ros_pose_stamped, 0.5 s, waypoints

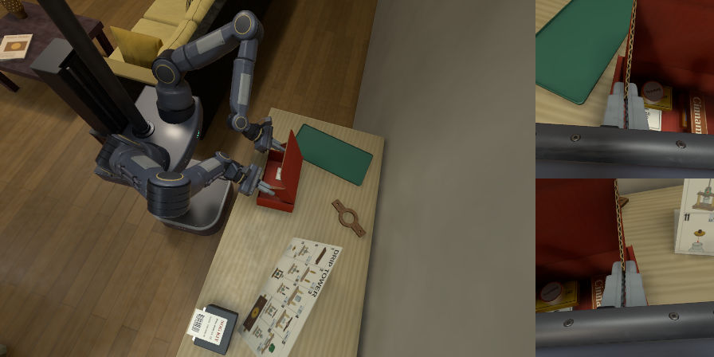R 555 -133 146, 90 -8 -44, -11 -99 -5, 2. L 552 65 146, 80 7 -60, 12 -99 4, 2. Base. Camera 590 -475 1027, -7 40 -91, 97 24 4
right_pose: {position: {x: 0.5550, y: -0.1326, z: 0.1458}, orientation: {x: 0.846, y: -0.057, z: 0.531, w: 0.009}}
right_gripper: {position: 0.0019}
left_pose: {position: {x: 0.5522, y: 0.0650, z: 0.1456}, orientation: {x: -0.892, y: -0.060, z: -0.448, w: 0.010}}
left_gripper: {position: 0.0019}
base: {forward: 0.0000, left: 0.0000, turn_left: 0.000}

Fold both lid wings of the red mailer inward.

right_pose: {position: {x: 0.5406, y: -0.1393, z: 0.1104}, orientation: {x: 0.745, y: -0.013, z: 0.667, w: 0.000}}
right_gripper: {position: 0.0000}
left_pose: {position: {x: 0.5371, y: 0.0706, z: 0.1095}, orientation: {x: -0.806, y: -0.014, z: -0.592, w: 0.001}}
left_gripper: {position: 0.0004}
